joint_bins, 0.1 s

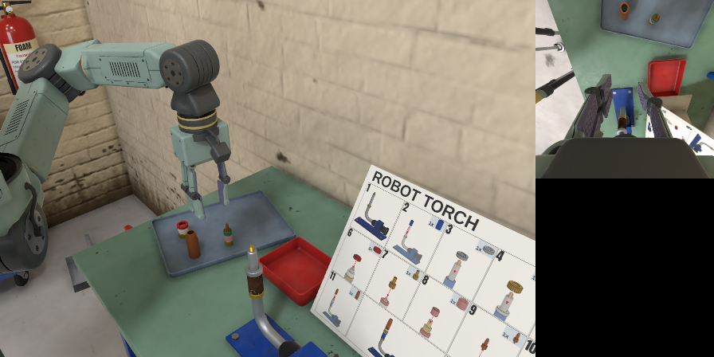R joints -40 110 65 128 59 96 21, 510 -167 221, 0 0 -100, 91 -42 0, 42. Torso joints 618. Base. Camera -3 -650 673, 71 49 -51, 53 -84 -7

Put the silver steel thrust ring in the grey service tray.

141 133 127 122 124 128 124 89 128 128 128 128
